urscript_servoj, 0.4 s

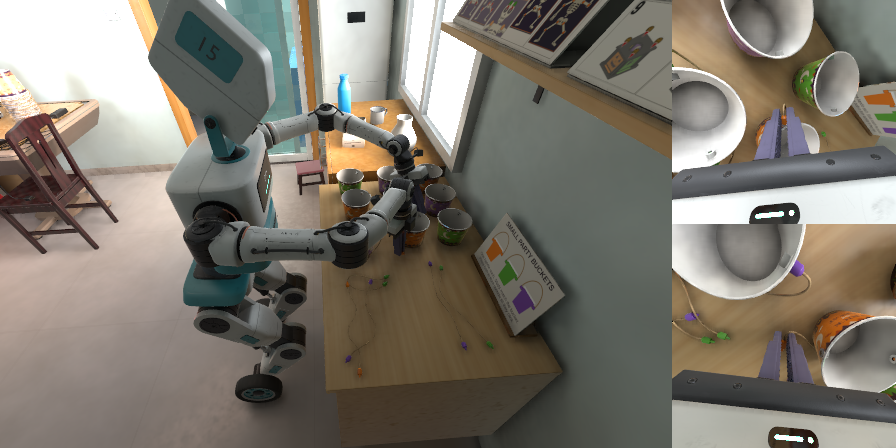R joints 91 11 -98 70 -91 79 -78, 554 -36 36, 9 1 -100, 68 73 7, 10. L joints 95 27 -102 70 -82 55 89, 658 101 87, 35 -32 -88, 65 -60 47, 10. Torso joints 266. Base. Camera 322 -734 799, 2 75 -67, 100 -6 -4
servoj([1.5831, 0.1912, -1.7188, 1.2142, -1.5798, 1.3851, -1.3621]) # right
rq_move(235) # right
servoj([1.6583, 0.4794, -1.7761, 1.2280, -1.4374, 0.9536, 1.5559]) # left
rq_move(235) # left
set_torso([0.266])
set_base([0.000, 0.000, 0.0000])

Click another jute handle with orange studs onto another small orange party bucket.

servoj([1.6690, 0.1747, -1.6888, 1.2441, -1.5582, 1.4775, -1.9965]) # right
rq_move(255) # right
rq_move(255) # left
set_base([0.000, 0.000, -0.0001])
